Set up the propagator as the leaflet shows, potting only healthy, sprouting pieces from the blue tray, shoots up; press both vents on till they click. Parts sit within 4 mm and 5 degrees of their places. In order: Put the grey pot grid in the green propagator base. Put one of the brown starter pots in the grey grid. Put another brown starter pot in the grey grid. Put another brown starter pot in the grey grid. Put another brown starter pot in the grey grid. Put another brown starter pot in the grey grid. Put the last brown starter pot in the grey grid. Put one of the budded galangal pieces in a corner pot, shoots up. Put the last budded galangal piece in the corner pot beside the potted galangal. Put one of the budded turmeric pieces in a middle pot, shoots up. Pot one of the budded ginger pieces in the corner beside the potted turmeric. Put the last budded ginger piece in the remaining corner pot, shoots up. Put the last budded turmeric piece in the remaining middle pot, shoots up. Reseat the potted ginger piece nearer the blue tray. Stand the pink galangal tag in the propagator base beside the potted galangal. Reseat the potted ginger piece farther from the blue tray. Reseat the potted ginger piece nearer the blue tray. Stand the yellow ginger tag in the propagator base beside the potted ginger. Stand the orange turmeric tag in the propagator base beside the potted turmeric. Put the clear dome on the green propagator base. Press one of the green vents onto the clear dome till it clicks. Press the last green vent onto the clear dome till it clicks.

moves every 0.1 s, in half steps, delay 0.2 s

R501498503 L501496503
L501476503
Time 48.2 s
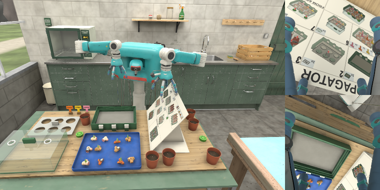C526 R452606538501600500595499468126t500427623i572500623m500572623r428500623e385562564 L533606477500600500405500532126t500573623i573500623m500427623r427500623e590570517

L503444504e497464505
L526438523e521456520
L563454552e562470545
L588478573e587482566
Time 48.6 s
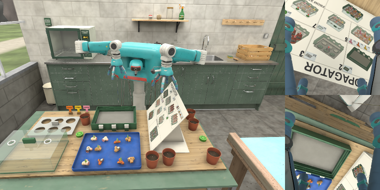C526 R451606538501600500595499468126t500427623i572500623m500572623r428500623e385562564 L535598478500600500405500532126t500573623i573500623m500427623r427500623e592564519

L596498579
L596510579
L594514578
L594516578
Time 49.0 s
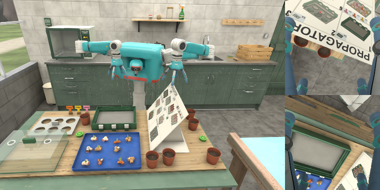C526 R452606538501600500595499468126t500427623i572500623m500572623r428500623e385562564 L555597495500600499405500532126t500573623i573500623m500427623r427500623e611560537

L595516581
L590516577
L586516572
L567520557
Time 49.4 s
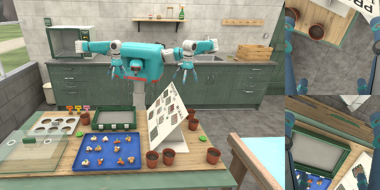C526 R452606538501600500595499468126t500427623i572500623m500572623r428500623e385562564 L575601512500600499405500533126t500573623i573500623m500427623r427500623e624553565

L543524537
L524520518
hold
hold
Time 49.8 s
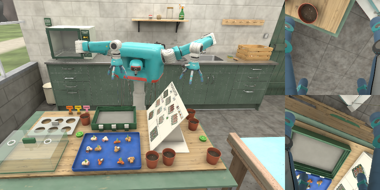C526 R452606538501600500595499468126t500427623i572500623m500572623r428500623e385562564 L586606521500600499405500533126t500573623i573500623m500427623r427500623e625548581

hold
hold
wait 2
L501496503
hold
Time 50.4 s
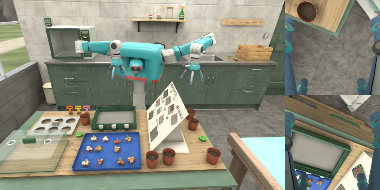C526 R452606538501600500595499468126t500427623i572500623m500572623r428500623e385562564 L586606521500600500405500533126t500573623i573500623m500427623r427500623e625548581

hold
hold
B501500502
B504500511
B510500528
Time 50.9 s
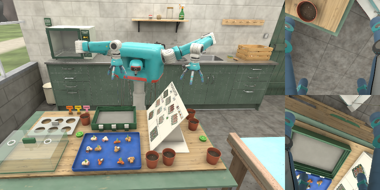C526 R452606538501600500595499468126t500427623i572500623m500572623r428500623e385562564 L586606521500600500405500533126t500573623i573500623m500427623r427500623e625548582

R501498498 B517501545
R502498496 L503498499 B522502558
B523502562
B524504559
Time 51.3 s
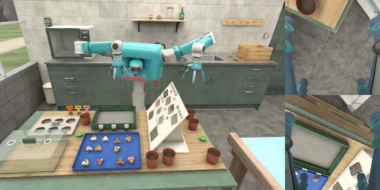C526 R458606530501600500597499477126t500427623i572500623m500572623r428500623e390562545 L593606526500600499403500523126t500573623i573500623m500427623r427500623e626548592

B522506547
B517507528
L499500497 B510508510
hold
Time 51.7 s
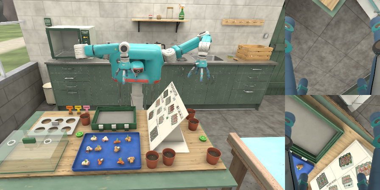C526 R471606515500600501600500496126t500427623i572500623m500572623r428500623e400562519 L605606538500600500400500504126t500573623i573500623m500427623r427500623e624548607

L499496506
hold
hold
hold
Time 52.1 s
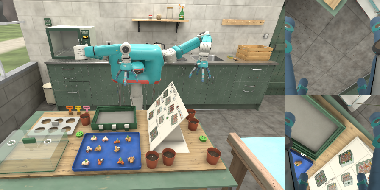C526 R471606514501600500600499497126t500427623i572500623m500572623r428500623e400562518 L605606536500600500400500504126t500573623i573500623m500427623r427500623e624548605

hold
hold
R469508490500506500500t500502500i498500500m500498500r502500500 B500500500
R435522474500512500500t500511500i489500500m500489500r511500500
